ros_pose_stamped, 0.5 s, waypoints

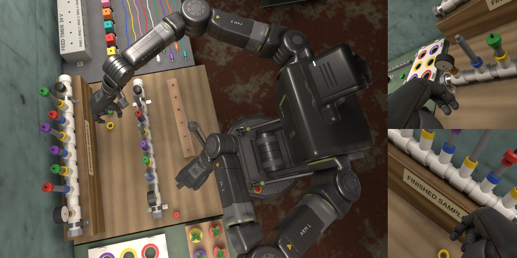R 698 -148 116, -5 20 -98, 99 17 -2, 30, tips 15 15 125, 15 76 125, 6 44 74, -10 40 66, -21 39 59. L 456 101 111, 0 0 -100, -86 -50 0, 40, tips 15 -19 124, 24 -74 125, 6 -75 126, -10 -40 66, -21 -39 59. Base. Camera 464 193 991, -6 -27 -96, -98 19 0
right_pose: {position: {x: 0.6984, y: -0.1484, z: 0.1160}, orientation: {x: -0.641, y: -0.760, z: -0.059, w: 0.084}}
right_gripper: {position: 0.0299}
right_thumb: {thumb_x: 0.0154, thumb_y: 0.0148, thumb_z: 0.1246}
right_index: {index_x: 0.0153, index_y: 0.0758, index_z: 0.1253}
right_middle: {middle_x: 0.0064, middle_y: 0.0436, middle_z: 0.0737}
right_ring: {ring_x: -0.0101, ring_y: 0.0401, ring_z: 0.0656}
right_little: {little_x: -0.0210, little_y: 0.0389, little_z: 0.0591}
left_pose: {position: {x: 0.4563, y: 0.1009, z: 0.1109}, orientation: {x: 0.867, y: -0.499, z: 0.000, w: 0.002}}
left_gripper: {position: 0.0401}
left_thumb: {thumb_x: 0.0150, thumb_y: -0.0193, thumb_z: 0.1243}
left_index: {index_x: 0.0238, index_y: -0.0744, index_z: 0.1253}
left_middle: {middle_x: 0.0062, middle_y: -0.0745, middle_z: 0.1256}
left_ring: {ring_x: -0.0098, ring_y: -0.0399, ring_z: 0.0661}
left_little: {little_x: -0.0209, little_y: -0.0394, little_z: 0.0593}
base: {forward: 0.0000, left: 0.0000, turn_left: 0.000}

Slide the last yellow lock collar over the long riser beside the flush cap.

right_pose: {position: {x: 0.7313, y: -0.1611, z: 0.0427}, orientation: {x: -0.604, y: -0.783, z: -0.090, w: 0.119}}
right_gripper: {position: 0.0258}
right_thumb: {thumb_x: 0.0154, thumb_y: 0.0179, thumb_z: 0.1246}
right_index: {index_x: 0.0153, index_y: 0.0747, index_z: 0.1253}
right_middle: {middle_x: 0.0069, middle_y: 0.0436, middle_z: 0.0744}
right_ring: {ring_x: -0.0102, ring_y: 0.0407, ring_z: 0.0661}
right_little: {little_x: -0.0208, little_y: 0.0391, little_z: 0.0589}
left_pose: {position: {x: 0.4564, y: 0.1006, z: 0.1108}, orientation: {x: 0.867, y: -0.499, z: 0.000, w: 0.002}}
left_gripper: {position: 0.0403}
left_thumb: {thumb_x: 0.0150, thumb_y: -0.0192, thumb_z: 0.1248}
left_index: {index_x: 0.0238, index_y: -0.0747, index_z: 0.1253}
left_middle: {middle_x: 0.0062, middle_y: -0.0746, middle_z: 0.1256}
left_ring: {ring_x: -0.0098, ring_y: -0.0400, ring_z: 0.0666}
left_little: {little_x: -0.0207, little_y: -0.0394, little_z: 0.0593}
base: {forward: -0.0002, left: 0.0000, turn_left: 0.000}
